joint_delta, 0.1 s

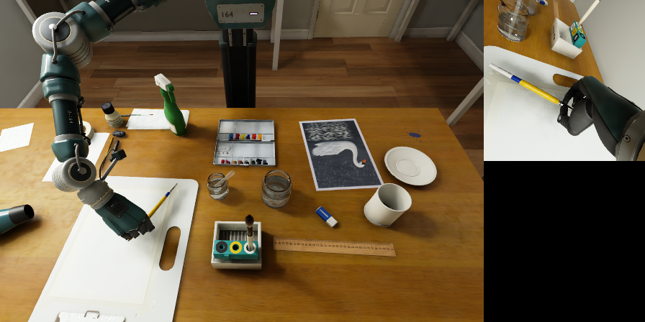R joints 77 46 -110 60 -40 40 104, 625 -253 24, 2 1 -100, 49 87 2, 0, tips 18 37 105, 19 54 108, 7 45 64, -10 42 57, -22 41 52. Torso joints 690. Base. Camera 893 38 685, -60 -3 -80, -1 100 -3

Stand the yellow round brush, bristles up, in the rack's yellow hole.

R501527537555504478441500t503518489i504482488m500500500r499501499l500500500 B500500500
